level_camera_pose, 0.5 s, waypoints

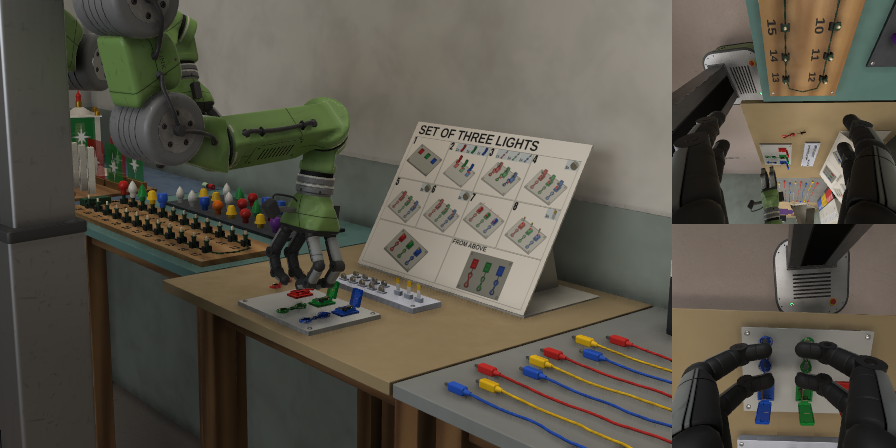R -55 435 1514, -14 98 -11, -65 -1 76, 22, tips 18 -19 130, 18 19 131, -18 19 130, -18 -19 130. L -264 288 1929, 21 93 -31, 82 0 57, 126, tips 18 74 147, 18 -74 147, -18 -74 147, -18 74 147. Base. Camera 489, 0 21 98, 100 0 0
R486609629486598489435499576022t500500500i500500500m500500500r500500500 L434572732521593469582500557126t500500500i500500500m500500500r500500500 B500500500

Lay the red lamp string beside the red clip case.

R474611676490598482414500550022t500501500m500499500r500501500 L434572732521593469582501557126
